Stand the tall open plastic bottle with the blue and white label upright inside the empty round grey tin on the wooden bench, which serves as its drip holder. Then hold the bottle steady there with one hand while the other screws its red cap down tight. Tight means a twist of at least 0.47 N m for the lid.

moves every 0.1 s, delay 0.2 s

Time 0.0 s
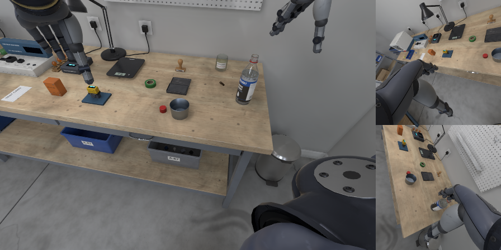C548 R560545360500600500445500583096t515488623i521606624m504606625r487607622l472604602e617527281 L442545331500600500555500416096t515512623i521394624m504394625r487393622l472396602e397516257

hold
R500502500 L500502500
R500507500e500507500 L500507500e500507500
R500513500e500514500 L500513500e500514500
R500519500e500519500 L500519500e500519500
R500524500e501521499 L500524500e499522500
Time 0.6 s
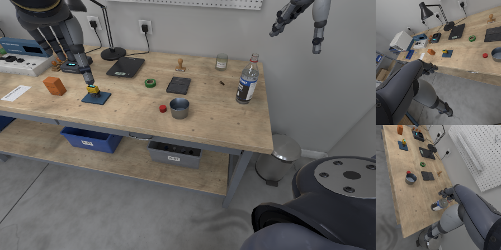C548 R560545360500600500445500583096t515488623i521606624m504606625r487607622l472604602e617527281 L442546331500600500555500416096t515512623i521394624m504394625r487393622l472396602e397515257

R500524499e501521498 L499525500e499523500
R500522499e500521499 L499523500e499522500
R499521500e500521500 L500521499e500521500
R499520500e500521501 L500520499e500521500
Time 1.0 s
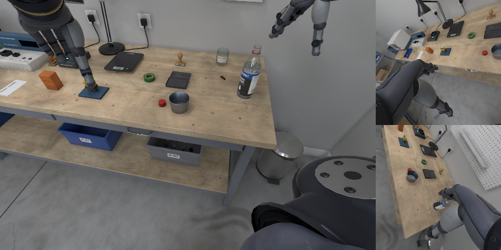C548 R560547360500600499445500583096t515488623i521606624m504606625r487607622l472604602e617527280 L442547331500600500555500416096t515512623i521394624m504394625r487393622l472396602e397516257

R500520500e500521500 L500519500e500520500
R500520500e500520500 L500520500e500520500
R500519500e500520500 L500519500e500520500
R500519499e500520500 L500520499e500520500
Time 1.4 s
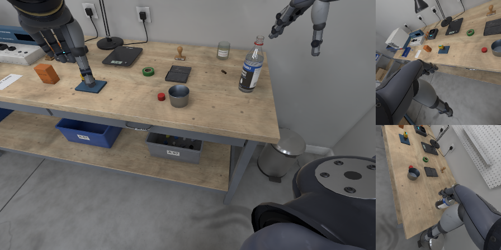C548 R560547360500600499445500583096t515488623i521606624m504606625r487607622l472604602e617527280 L442547331500600500555500416096t515512623i521394624m504394625r487393622l472396602e397516257

R500520499e500520500 L500520499e500520500
R500520500e500520500 L500519500e500520500
R500519500e500520500 L499519500e500519500
R500516500e499519501 L500516500e501518499
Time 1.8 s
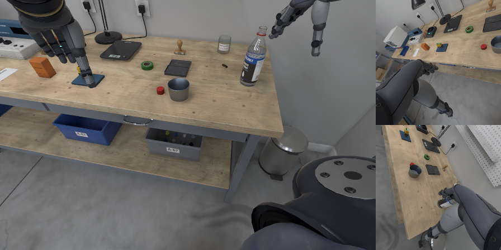C548 R560547360500600499445500583096t515488623i521606624m504606625r487607622l472604602e617527280 L442547331500600500555500416096t515512623i521394624m504394625r487393622l472396602e397516257

R499510500e499516502 L500510500e502514499
L500504500
R500500499
L500500499
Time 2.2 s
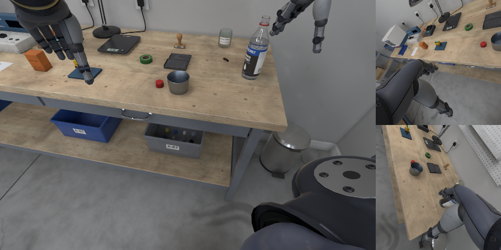C548 R560545360500600500445500583096t515488623i521606624m504606625r487607622l472604602e617527280 L442545331500600500555500416096t515512623i521394624m504394625r487393622l472396602e397515257

hold
hold
R505498512500502502500
R511495524500505503500
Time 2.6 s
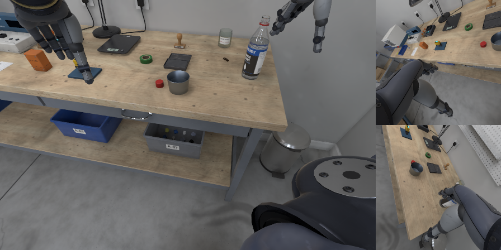C548 R560545360500600500445500583096t515488623i521606624m504606625r487607622l472604602e617527281 L442545331500600500555500416096t515512623i521394624m504394625r487393622l472396602e397516257

R515493535500507505500
R518491542501509506500
R520490547501510507500
R521489548501510507500e487505532
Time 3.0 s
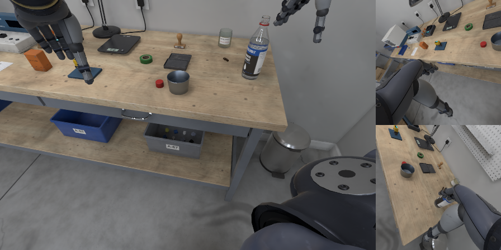C548 R565542371494600500452497588096t515488623i521606624m504606625r487607622l472604602e615528286 L442545331500600500555500416096t515512623i521394624m504394625r487393622l472396602e397516257

R520490546501510506500e486498526
R518492542501509506500e485486520
R517492540501509506500e483477516
R518492540501509508500e480478516
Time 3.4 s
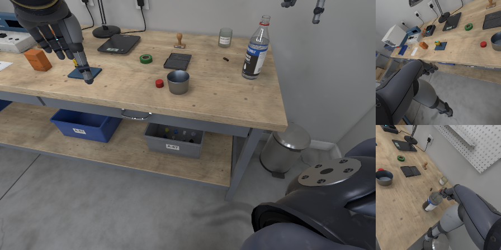C548 R574538391484599502466493594096t515488623i521606624m504606625r487607622l472604602e610530299 L442545331500600500555500416096t515512623i521394624m504394625r487393622l472396602e397516256

R518494541501510510500e475477520
R518498541502511511500e474483524
R517503538502511514500
R516509534501511517500
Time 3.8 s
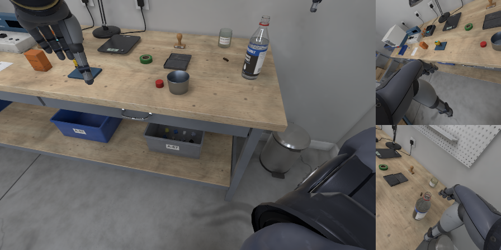C548 R581535409471596505481489598096t515488623i521606624m504606625r487607622l472604602e601520308 L442545331500600500555500416096t515512623i521394624m504394625r487393622l472396602e397516257

R515517528501511520500
R512526519502511524500
R510534508503510527500
R506539498503509528500
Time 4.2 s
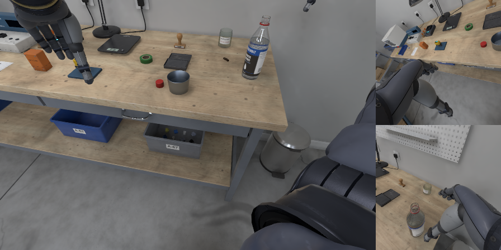C548 R587541423448584513501485599096t515488623i521606624m504606625r487607622l472604602e592522319 L442545331500600500555500416096t515512623i521394624m504394625r487393622l472396602e398516256

R503542492502508529500
R498544491502507529500
R495545493503506528500
R496545492503507528500
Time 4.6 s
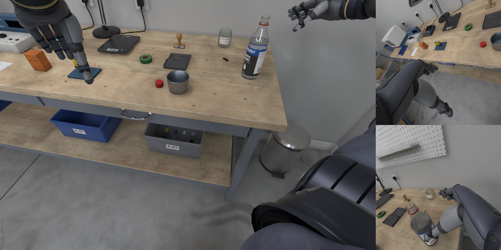C548 R588557422420554524520487597096t515488623i521606624m504606625r487607622l472604602e604544312 L442545331500600500555500416096t515512623i521394624m504394625r487393622l472396602e397516257

R499542491502507526500 L499500500
R500537491501506523500
R498529493501504519500
R498523495501503514500
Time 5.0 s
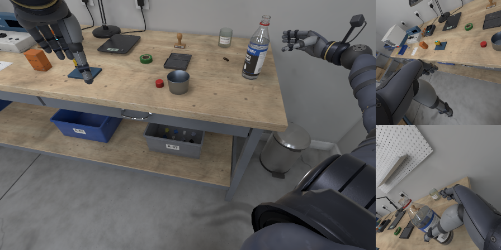C548 R587574419408518535534494594096t515488623i521606624m504606625r487607622l472604602e605577304 L442545331500600500555500416096t515512623i521394624m504394625r487393622l472396602e397516256

R499515497501502509500
R499507499500501504500
hold
R500499499
